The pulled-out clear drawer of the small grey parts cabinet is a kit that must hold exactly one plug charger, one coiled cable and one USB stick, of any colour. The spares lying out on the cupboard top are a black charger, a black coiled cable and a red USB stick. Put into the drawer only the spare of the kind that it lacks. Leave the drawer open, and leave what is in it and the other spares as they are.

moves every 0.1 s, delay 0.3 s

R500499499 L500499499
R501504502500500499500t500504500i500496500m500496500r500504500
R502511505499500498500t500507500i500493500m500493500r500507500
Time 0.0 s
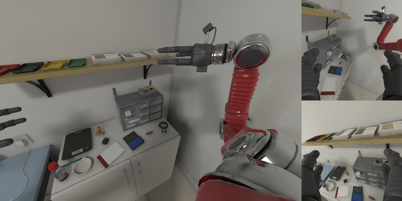C534 R516524364420519557560523576126t518426647i518574647m482574647r482426647e586591333 L406551302575514565566475429126t518574647i518426647m482426647r482574647e384602212

R503521510498499497500t500510500i500490500m500490500r500510500 L501499500
R504531514498499495500t500510500i500490500m500490500r500510500
R505537517498500494500t500509500i500490500m500490500r500510500
R505540517498500493500t500507500i500490500m500490500r500510500
R504540516498499494500t500505500i500489500m500489500r500511500
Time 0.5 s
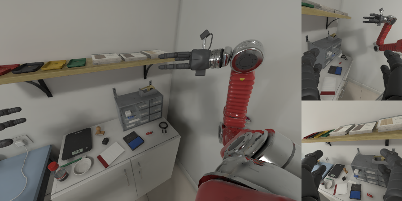C534 R517532368420523556560522577110t518437647i518563647m482563647r482437647e584597329 L406551302575514565566475429126t518574647i518426647m482426647r482574647e384602212

R503541515497500494500t500505500i500489500m500489500r500511500
R503541514497500495500t500506500i500489500m500489500r500511500
R502541514498500495500t500507500i500489500m500489500r500511500
R502541514499500495500t500508500i500489500m500489500r500511500
R502541513499501495500t500509500i500489500m500489500r500511500e494517477
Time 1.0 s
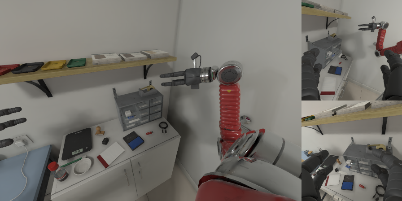C534 R518554377423534554562519576084t518447647i518547647m482547647r482453647e582609317 L406551302575514565566475429126t518574647i518426647m482426647r482574647e384602212

R503541513499501496500t500509500i500488500m500488500r500512500e492516477
R502541512499501496500t500508500i500488500m500488500r500512500e493515478
R502541512499501496500t500509500i500488500m500488500r500512500
R502542513500501496500t500510500i500494500m500494500r500506500
R501542513500501497500t500511500i500496500m500496500r500504500
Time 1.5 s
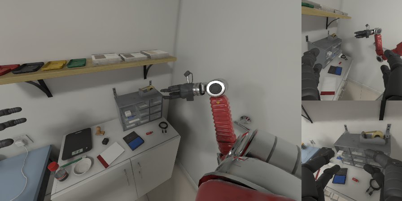C534 R519577384426541554564515576054t518460647i518530647m482530647r482470647e579617305 L406551302575514565566475429126t518574647i518426647m482426647r482574647e384602212

R501541512500502497500t500511500
R501541511499502497500t500506500e492509484
R501542511499502496500t500502499i500497499m500497499r500503499e491508486
R500542512500502496500t500502500i500499500m500499500r500501500e492507488
R501541512500502496500t500502500e494505490
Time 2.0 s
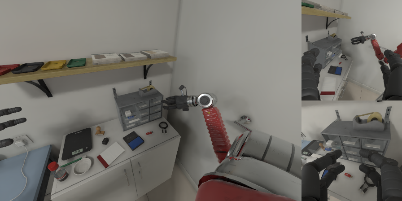C534 R520599391430545555566512574031t518476647i518523647m482523647r482477647e577622295 L406551302575514565566475429126t518574647i518426647m482426647r482574647e384602212

R500541511499501496500i500501500m500501500r500499500e493505492
R499541511499501496500e493504495
R499541512499502495500e493503497
R498541512499502494500e493503499
R497541512498502494500e491502502
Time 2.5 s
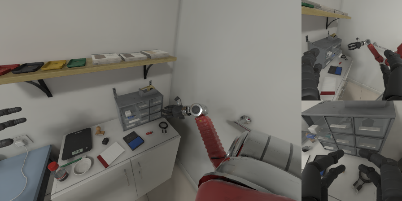C534 R520624398435551556569508572029t518478647i518522647m482522647r482478647e573625291 L406551302575514565566475429126t518574647i518426647m482426647r482574647e384602212

R496541511498501494500e490503503
R495540510498501494500e490502505
R494541510498502493500e489502506
R495532509498502494500e490502506
R495524506498501496500e492501505
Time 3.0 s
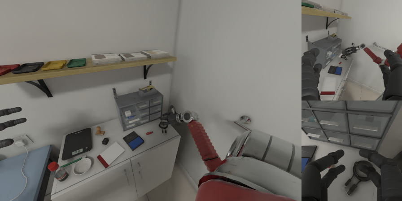C534 R518647404443560556571502570029t518478647i518523647m482523647r482477647e568627292 L406551302575514565566475429126t518574647i518426647m482426647r482574647e384602212

R497514503e495501503
hold
R501500500500500499500
hold
Rt500501500
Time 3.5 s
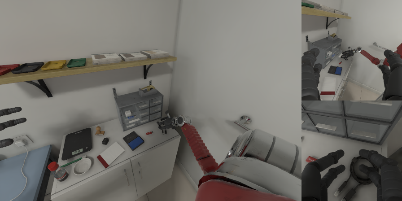C534 R516656406446564555572500569029t518478647i518523647m482523647r482477647e565627294 L406551302575514565566475429126t518574647i518426647m482426647r482574647e384602212

R499503500t500504500i500496500m500496500r500504500
R498510500t500506500i500495500m500495500r500505500
R498514500t500506500i500495500m500495500r500505500
R498512500t500506500i500495500m500495500r500505500
R499508500t500506500i500495500m500495500r500505500
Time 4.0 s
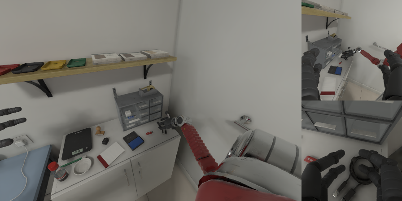C534 R516658407447564555572500569023t518481647i518520647m482520647r482480647e564627294 L406551302575514565566475429126t518574647i518426647m482426647r482574647e384602212

Rt500505500i500495500m500495500r500505500
Rt500506500i500495500m500495500r500505500
Rt500505500i500495500m500495500r500506500
Rt500506500i500495500m500495500r500506500
Rt500506500i500495500m500494500r500506500
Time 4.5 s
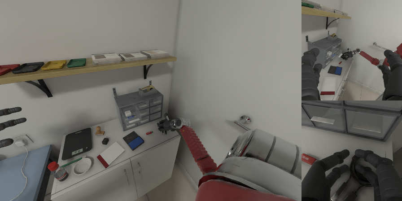C534 R515662407447564555572500570007t518490647i518513647m482513647r482486647e564627294 L406551302575514565566475429126t518574647i518426647m482426647r482574647e384602212

R501501500t500506500i500494500m500493499r500507499
Ri500494500m500492499r500508499
Rt500504499i500493499m500497498r500504498
Ri500491498m500497498r500504498
Rt500508496i500490495m500489495r500511495
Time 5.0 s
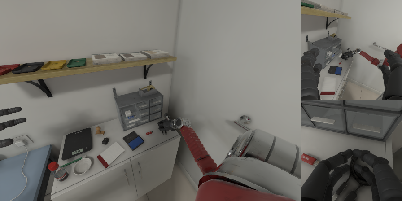C534 R515662407447564555572500570000t518496648i518508649m482511648r482488648e564627294 L406551302575514565566475429126t518574647i518426647m482426647r482574647e384602212

Rt500513493i500483491m500482492r500519492
Rt500518490i500476486m500474488r500526488
Rt500518490i500475486m500474487r500526487
hold
Rm500474487
R501499499t500517491
R501492499
R501483500499499501500e501499503
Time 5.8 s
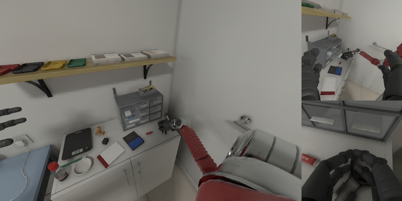C534 R515662407447564555572500570000t518498647i518508648m482511647r482490647e564627294 L406551302575514565566475429126t518574647i518426647m482426647r482574647e384602212

R500472500498496503500e505496508
R498464499497493506500e509493513
R495457497496491508500r500524488e511491517
R492453495495490509500e510490519
R489452493494491508500e507490519
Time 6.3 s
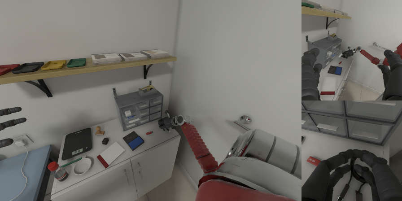C534 R515652407442563551568504573000t518498647i518508648m482511648r482491647e566626297 L406551302575514565566475429126t518574647i518426647m482426647r482574647e384602212

R486454491494492507500e503491518
R482455490495493506500e500492518
R480456488494494504500e498493518
R478459486494496502500e496493518
R475460485494497501500e494493518
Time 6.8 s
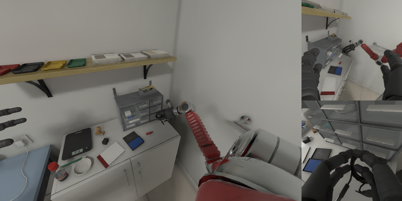C534 R508629402427559535555520581000t518498647i518508648m482511648r482491647e569621307 L406551302575514565566475429126t518574647i518426647m482426647r482574647e384602212

R472462484494498500500e491492519
R470465484494498499500e488492521
R468466483494499498500e485491522
R466468483494500497500e482490522
R463471483495500497500e478490522
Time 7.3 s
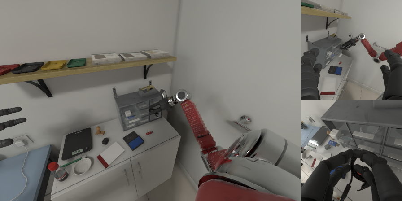C534 R494609394425562525551530581000t518498647i518508648m482511648r482491647e565617316 L406551302575514565566475429126t518574647i518426647m482426647r482574647e384602212

R461476483496500497500e475491520
R458480483496500498500e471492518
R457485485497500498500e469493514
R457493490498500499500e470496509
R460499494498500501500e473498505
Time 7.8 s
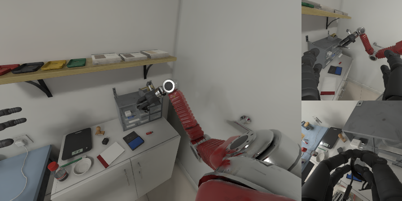C534 R472595385429568519553534578000t518498647i518508648m482511648r482491647e553612327 L406551302575514565566475429126t518574647i518426647m482426647r482574647e384602212

R471504498e481500501
R483504500e488501499
R493502501 L501498499
hold
hold
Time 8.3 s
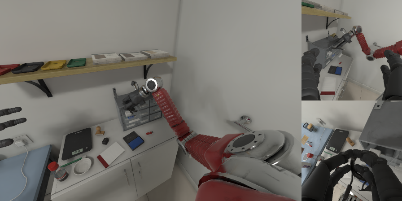C534 R457596383429569517553536577000t518498647i518508648m482511648r482491647e541611330 L406551302575514565566475429126t518574647i518426647m482426647r482574647e384602212

hold
hold
R501498499
R502497499
hold
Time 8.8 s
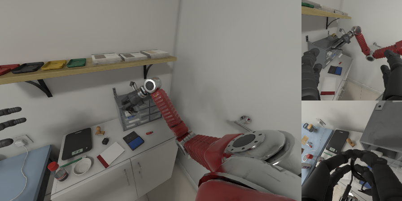C534 R456596383429568517553536577000t518498647i518508648m482511648r482491647e541611330 L406551302575514565566475429126t518574647i518426647m482426647r482574647e384602212

R501497499
hold
hold
hold
hold
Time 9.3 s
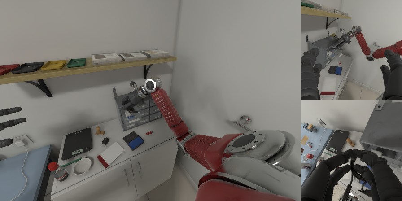C534 R457596383429568517553536577000t518498647i518508648m482511648r482491647e541611330 L406551302575514565566475429126t518574647i518426647m482426647r482574647e384602212

hold
hold
hold
hold
hold
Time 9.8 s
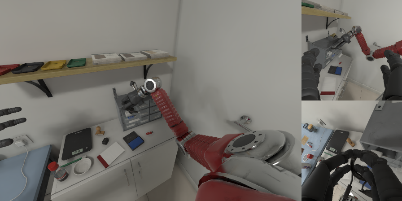C534 R457596383429568517553536577000t518498647i518508648m482511648r482491647e541611330 L406551302575514565566475429126t518574647i518426647m482426647r482574647e384602212

hold
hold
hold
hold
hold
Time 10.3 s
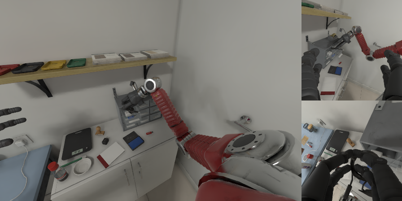C534 R457596383429568517553536577000t518498647i518508648m482511648r482491647e541611330 L406551302575514565566475429126t518574647i518426647m482426647r482574647e384602212

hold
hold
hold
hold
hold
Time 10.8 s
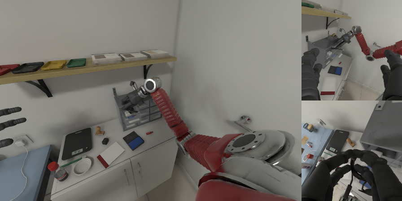C534 R457596383429568517553536577000t518498647i518508648m482511648r482491647e541611330 L406551302575514565566475429126t518574647i518426647m482426647r482574647e384602212

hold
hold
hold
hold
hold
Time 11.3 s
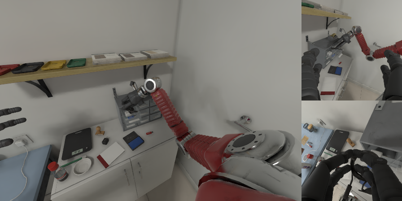C534 R457596383429568517553536577000t518498647i518508648m482511648r482491647e541611330 L406551302575514565566475429126t518574647i518426647m482426647r482574647e384602212

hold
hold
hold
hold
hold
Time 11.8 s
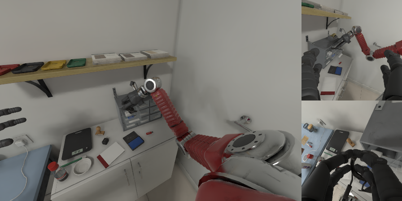C534 R457596383429568517553536577000t518498647i518508648m482511648r482491647e541611330 L406551302575514565566475429126t518574647i518426647m482426647r482574647e384602212

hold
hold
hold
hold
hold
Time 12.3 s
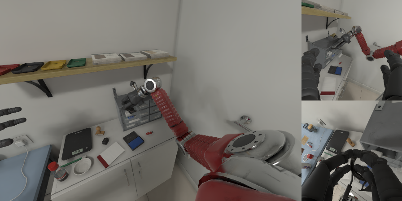C534 R457596383429568517553536577000t518498647i518508648m482511648r482491647e541611330 L406551302575514565566475429126t518574647i518426647m482426647r482574647e384602212

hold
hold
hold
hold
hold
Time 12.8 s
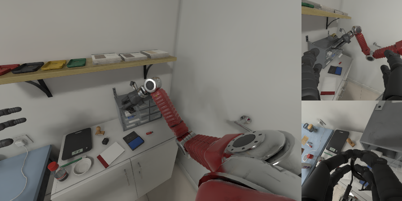C534 R457596383429568517553536577000t518498647i518508648m482511648r482491647e541611330 L406551302575514565566475429126t518574647i518426647m482426647r482574647e384602212

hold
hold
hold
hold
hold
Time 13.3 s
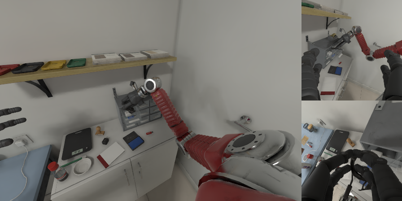C534 R457596383429568517553536577000t518498647i518508648m482511648r482491647e541611330 L406551302575514565566475429126t518574647i518426647m482426647r482574647e384602212

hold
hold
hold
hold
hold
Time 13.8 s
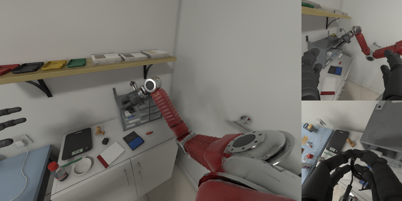C534 R457596383429568517553536577000t518498647i518508648m482511648r482491647e541611330 L406551302575514565566475429126t518574647i518426647m482426647r482574647e384602212

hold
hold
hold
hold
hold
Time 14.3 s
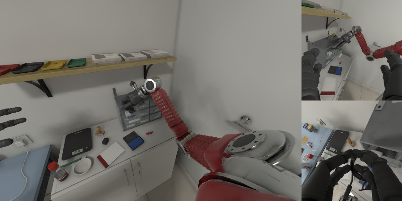C534 R457596383429568517553536577000t518498647i518508648m482511648r482491647e541611330 L406551302575514565566475429126t518574647i518426647m482426647r482574647e384602212

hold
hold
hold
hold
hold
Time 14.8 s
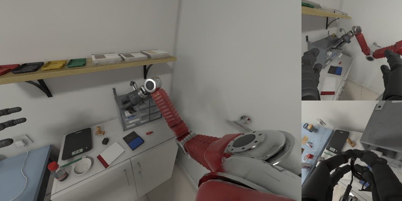C534 R457596383429568517553536577000t518498647i518508648m482511648r482491647e541611330 L406551302575514565566475429126t518574647i518426647m482426647r482574647e384602212

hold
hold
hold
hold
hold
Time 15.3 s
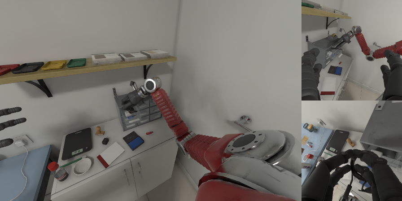C534 R457596383429568517553536577000t518498647i518508648m482511648r482491647e541611330 L406551302575514565566475429126t518574647i518426647m482426647r482574647e384602212

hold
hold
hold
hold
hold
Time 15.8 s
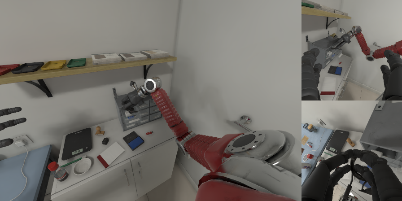C534 R457596383429568517553536577000t518498647i518508648m482511648r482491647e541611330 L406551302575514565566475429126t518574647i518426647m482426647r482574647e384602212

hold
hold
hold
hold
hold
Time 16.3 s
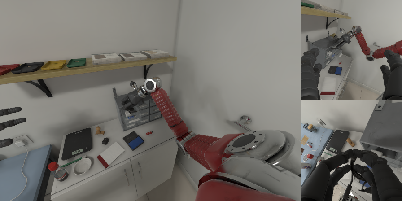C534 R457596383429568517553536577000t518498647i518508648m482511648r482491647e541611330 L406551302575514565566475429126t518574647i518426647m482426647r482574647e384602212

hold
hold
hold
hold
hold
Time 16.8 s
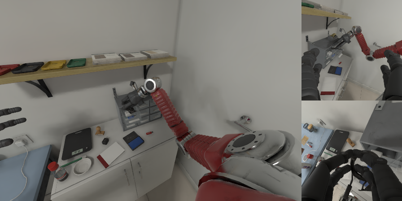C534 R457596383429568517553536577000t518498647i518508648m482511648r482491647e541611330 L406551302575514565566475429126t518574647i518426647m482426647r482574647e384602212

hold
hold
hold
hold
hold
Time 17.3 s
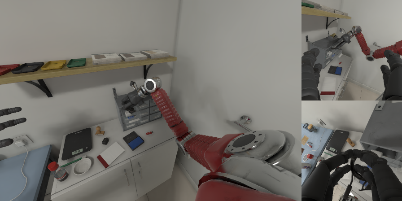C534 R457596383429568517553536577000t518498647i518508648m482511648r482491647e541611330 L406551302575514565566475429126t518574647i518426647m482426647r482574647e384602212

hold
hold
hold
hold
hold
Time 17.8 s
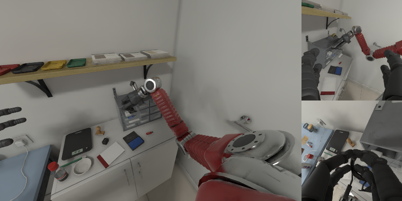C534 R457596383429568517553536577000t518498647i518508648m482511648r482491647e541611330 L406551302575514565566475429126t518574647i518426647m482426647r482574647e384602212

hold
R500503503494496501500
R500507507488493501500
R500509511486490500500
R500510510489487499500
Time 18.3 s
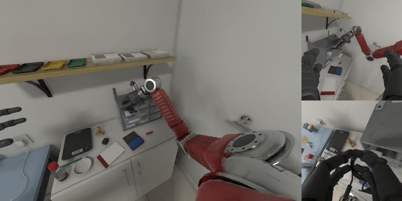C534 R456596383428568514551538577000t518498647i518508648m482511648r482491647e541611331 L406551302575514565566475429126t518574647i518426647m482426647r482574647e384602212

R500510509494484498500
R499511509499483497500
R500510508505485497500e494488510
R500509506510486498500
R500508503513488500500
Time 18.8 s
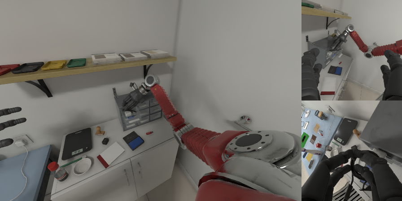C534 R456602388431571486534549580000t518498647i518508648m482511648r482491647e537602338 L406551302575514565566475429126t518574647i518426647m482426647r482574647e384602212

R501507502514489502500
R502507501514490503500
R502507500515490504500
R502507499515491505500
R502507499515492506500
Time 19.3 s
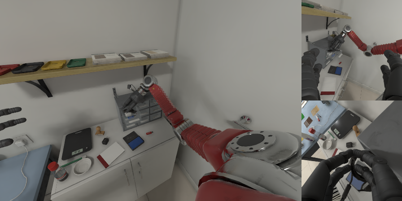C534 R456608390433573486514531594000t518498647i518508648m482511648r482491647e539601339 L406551302575514565566475429126t518574647i518426647m482426647r482574647e384602212

R502507500515492506500e509511490
R502509499514491505500e508511489
R502509499512492504500
R502507500510493503500
R501504500506496501500
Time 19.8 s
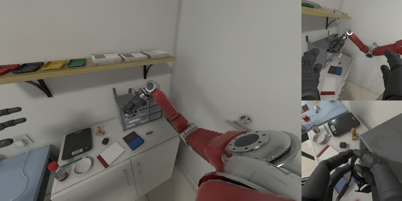C534 R457613390428569495495502600000t518498647i518508648m482511648r482491647e544606335 L406551302575514565566475429126t518574647i518426647m482426647r482574647e384602212

hold
hold
hold
hold
hold
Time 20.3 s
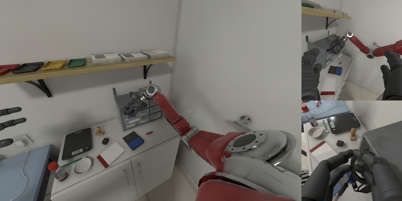C534 R457615390427568496490495599000t518498647i518508648m482511648r482491647e546608333 L406551302575514565566475429126t518574647i518426647m482426647r482574647e384602212

hold
hold
hold
hold
hold
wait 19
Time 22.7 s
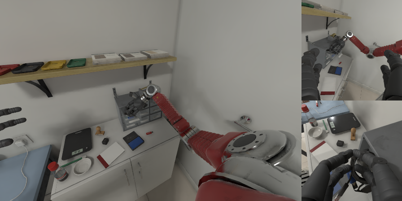C534 R457615390427568496490495599000t518498647i518508648m482511648r482491647e546608333 L406551302575514565566475429126t518574647i518426647m482426647r482574647e384602212

R501498500501500500500
R502497500t500513493i500480489m500477489r500519491
R502491500501499501500t500501497i500493495m500490495r500507496
R503483500501497502500t500489499i500505498m500502498r500496499
R504475499502495502500t500487500i500508500m500504499r500493500
R504471497502494502500i500508500m500504498r500493500e499492508
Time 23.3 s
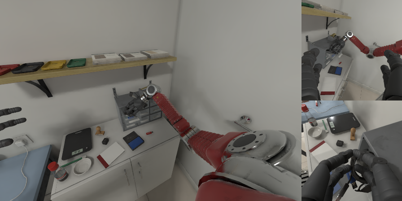C534 R457614391427568496490494599000t518497647i518508647m482512648r482491647e546607334 L406551302575514565566475429126t518574647i518426647m482426647r482574647e384602212

R503470496502495502500m500504499e497491508
R505470494500497501500m500502500r500498500e499492507
R515474484499500500500i500501500r500501500e510499500
R526482472497503500500m500499501r500501500e522509490
R532487465496505501500m500499500e529514483
